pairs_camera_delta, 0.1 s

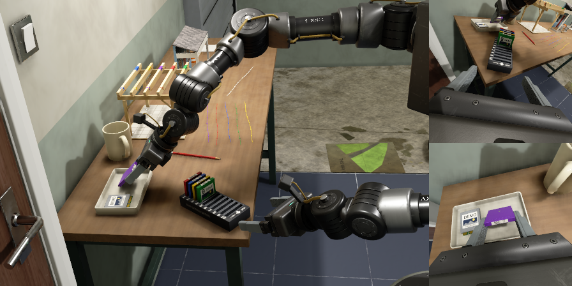R -218 78 1399, -64 63 43, 10 -49 87, 56. L 103 158 1166, -62 10 78, 69 -40 60, 99. Camera 770, -8 -87 -48

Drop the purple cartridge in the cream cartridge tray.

R: position x=+0 y=+3 z=+2 rotation rx=+0.0 ry=-0.2 rz=+0.0 grip=+21 | L: position x=+0 y=+0 z=+0
